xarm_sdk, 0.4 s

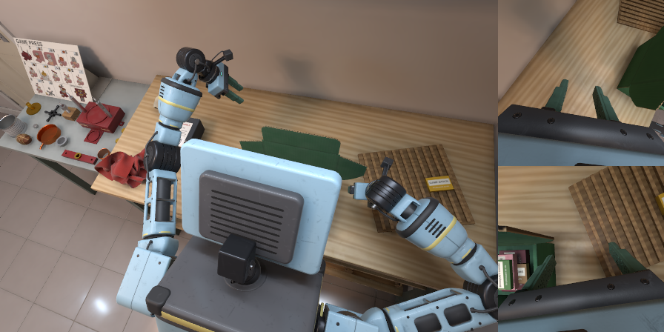R 493 -260 120, 41 8 -91, 17 -99 -1, 97. L 691 214 251, 19 -52 -83, -94 -34 0, 46. Base. Camera 68 -144 1034, 41 27 -87, 30 -94 -15
right.set_servo_cartesian([493.3, -259.7, 119.7, -179.4, -24.9, 9.4])
right.set_gripper_position(750)
left.set_servo_cartesian([690.7, 214.2, 251.3, -179.9, -33.5, -70.3])
left.set_gripper_position(354)
base.move(0.0, 0.0, 0.0)

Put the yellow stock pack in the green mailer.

right.set_servo_cartesian([528.5, -351.1, 108.0, -179.7, -25.7, 13.8])
left.set_servo_cartesian([690.9, 214.5, 251.1, -179.9, -33.5, -70.3])
